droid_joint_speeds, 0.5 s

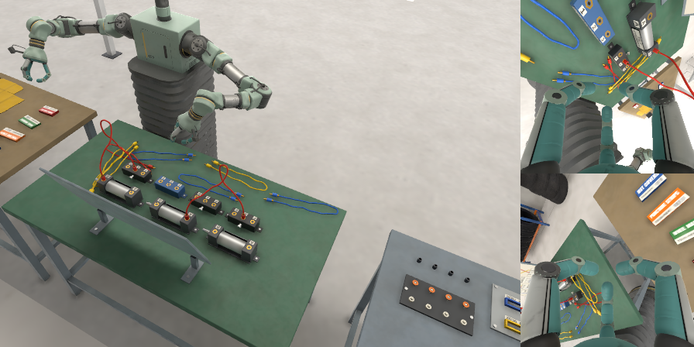R joints 41 75 -20 120 -133 93 -9, 499 -401 308, 62 14 -77, -74 -24 -63, 28, tips 0 -22 133, 19 11 133, -19 11 132. L joints 40 73 -28 112 133 -97 -129, 431 332 241, 18 -51 -84, 96 -10 27, 41, tips 0 28 146, 25 -14 147, -25 -15 146. Torso joints 435. Base. Camera 1342 1115 1234, -64 -28 -71, -45 89 6

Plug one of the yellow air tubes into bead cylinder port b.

[0.20, -0.28, -0.14, -0.07, -0.27, 0.58, -0.73, 0.80, 0.000, 0.000, 0.000, 0.000, 0.000, 0.000, 0.000, 0.000, 0.000, 0.00, 0.00, 0.00, 0.00, 0.00, 0.00, 0.00, 0.72, 0.000, 0.000, 0.000, 0.000, 0.000, 0.000, 0.000, 0.000, 0.000, -0.001, 0.000, 0.000, 0.000]
